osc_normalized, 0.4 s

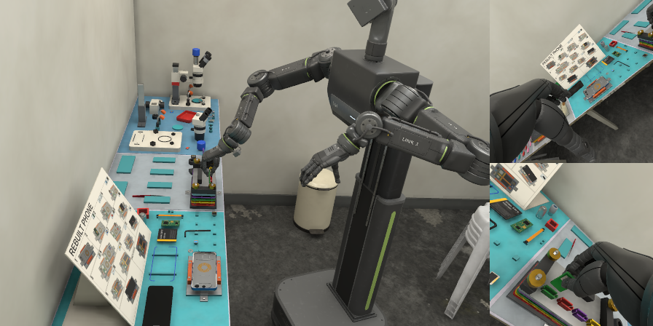R 546 -191 132, 3 -1 -100, 96 -28 3, 0, tips 13 35 104, 19 45 105, 5 44 105, -9 36 47, -18 35 43. L 387 323 387, 0 0 -100, -97 26 0, 81, tips 13 10 103, 18 -89 104, 3 -90 105, -11 -90 102, -24 -88 86. Base. Camera 991 1235 1016, -33 -81 -48, -94 34 7

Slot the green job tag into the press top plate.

[-0.032, 0.007, 0.001, -0.039, -0.052, 0.082, 1.00, 0.000, 0.000, 0.000, 0.000, 0.000, 0.000, 0.000, 0.000, 0.000, 0.000, 0.000, 0.000, 0.000, 0.000, 0.000, 0.000, 0.000, 0.000, 0.000, 0.000, 0.000, -1.00, 0.000, 0.000, 0.000, 0.000, 0.000, 0.000, 0.000, 0.000, 0.000, 0.000, 0.000, 0.000, 0.000, 0.000, 0.000, 0.000, 0.000, 0.000]
